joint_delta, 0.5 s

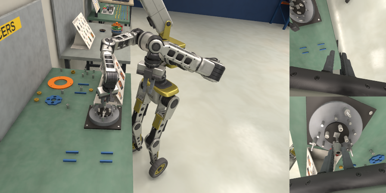R joints 90 -10 -103 56 -89 98 -18, 466 30 125, -4 -34 -94, 99 -11 0, 21. L joints 122 60 -97 98 -74 107 -113, 422 316 352, 5 3 -100, -47 88 0, 18. Torso joints 474. Base. Camera 958 834 824, -59 -58 -56, -75 65 12

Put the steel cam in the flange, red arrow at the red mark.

R491489493479496497491480 B500500500
